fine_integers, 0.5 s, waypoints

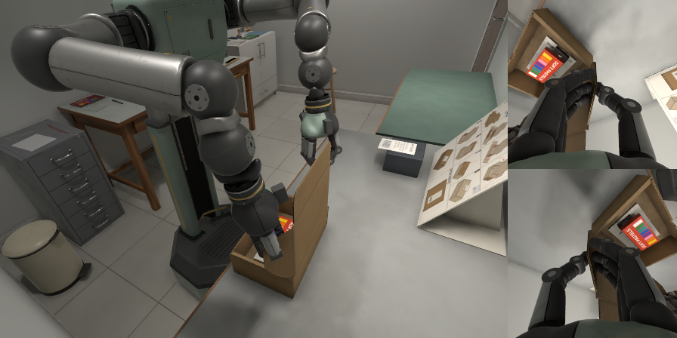R 666 -356 968, 16 17 -97, -81 59 -4, 0, tips 0 -9 144, 23 4 145, 0 6 146, -23 8 147. L 622 -71 968, 20 -11 -97, 60 80 3, 0, tips 0 8 144, 23 -4 146, 0 -7 146, -23 -8 146. Base. Camera 874 -616 1388, -55 61 -58, 78 62 -9
66649,-35570,96844,-13301,25963,1081,0,0,-932,14353,2303,363,14550,0,578,14617,-2303,798,14690,62156,-7056,96789,9362,27640,-589,0,0,847,14422,2303,-450,14584,0,-652,14577,-2303,-848,14639,0,0,0

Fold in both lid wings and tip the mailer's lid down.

65254,-34783,96702,-8085,28152,875,0,0,1268,13153,2303,-503,14142,0,-728,14012,-2303,-1002,13890,61110,-8074,96685,3935,29181,-403,0,0,-1529,13008,2303,556,14081,0,550,13989,-2303,836,13855,3,10,-3
